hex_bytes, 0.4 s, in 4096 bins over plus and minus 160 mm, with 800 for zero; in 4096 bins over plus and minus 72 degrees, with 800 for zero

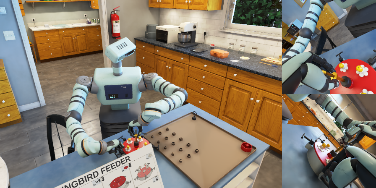R -116 711 755, 35 91 22, 77 -42 49, 0, tips 18 37 68, 14 40 104, 5 37 63. L -35 638 794, 0 100 0, 93 0 -37, 10, tips 13 -25 105, 20 -50 106, 5 -45 105. Base. Camera 752, 0 45 89, 100 1 0

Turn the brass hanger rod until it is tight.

8007FA7FF800800800FFF8008008008008008008008008008067FC7F88047FD82ADEE7F188882281D7908258017D8808800800800
